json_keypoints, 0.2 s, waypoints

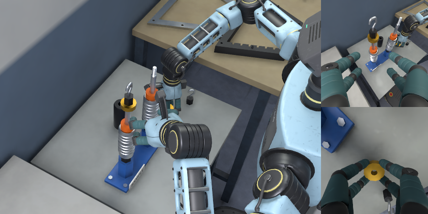R 449 -201 739, 0 0 -100, 60 -80 1, 17, tips 19 -17 130, 19 16 130, -19 17 130, -19 -18 130. L 400 168 1085, 53 -55 -64, -72 -69 0, 54, tips 19 35 131, 19 -35 131, -19 -35 131, -19 35 131. Base. Camera 212 811 1897, 17 -65 -74, -94 -34 8
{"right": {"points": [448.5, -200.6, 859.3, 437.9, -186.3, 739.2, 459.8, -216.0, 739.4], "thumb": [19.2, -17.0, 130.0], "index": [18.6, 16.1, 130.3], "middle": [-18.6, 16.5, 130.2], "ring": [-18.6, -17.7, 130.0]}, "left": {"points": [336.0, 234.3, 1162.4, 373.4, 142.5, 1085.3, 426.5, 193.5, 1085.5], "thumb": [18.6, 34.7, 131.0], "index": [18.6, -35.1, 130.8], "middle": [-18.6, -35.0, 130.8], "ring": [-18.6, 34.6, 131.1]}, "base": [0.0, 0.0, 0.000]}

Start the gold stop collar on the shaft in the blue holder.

{"right": {"points": [449.8, -191.5, 920.4, 444.2, -182.7, 800.4, 455.9, -201.5, 800.5], "thumb": [18.9, -10.2, 127.7], "index": [18.6, 4.7, 125.8], "middle": [-18.6, 5.8, 126.5], "ring": [-18.6, -6.2, 125.5]}, "left": {"points": [335.7, 234.4, 1162.3, 372.9, 142.5, 1085.3, 426.3, 193.8, 1085.5], "thumb": [18.6, 34.8, 131.0], "index": [18.6, -35.4, 130.8], "middle": [-18.6, -34.9, 130.8], "ring": [-18.6, 34.2, 131.0]}}
